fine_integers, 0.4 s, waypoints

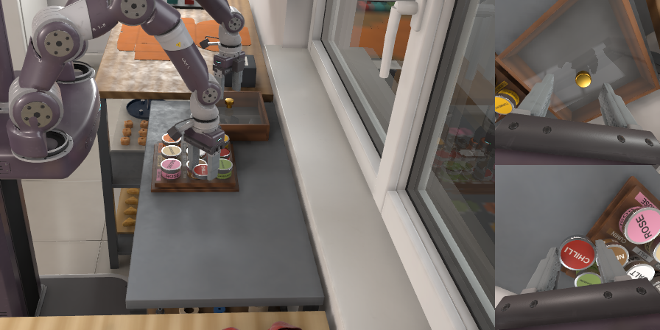R 422 -99 85, -1 -1 -100, -70 71 0, 54. L 508 287 117, 0 -1 -100, 70 71 -1, 70. Base. Camera 376 -1296 893, 11 83 -55, 99 -9 6
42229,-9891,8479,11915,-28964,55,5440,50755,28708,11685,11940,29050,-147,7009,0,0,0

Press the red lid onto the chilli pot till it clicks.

45959,-459,9635,11933,-28987,-73,4460,51400,29834,11378,11934,29040,13,7009,8,2,2
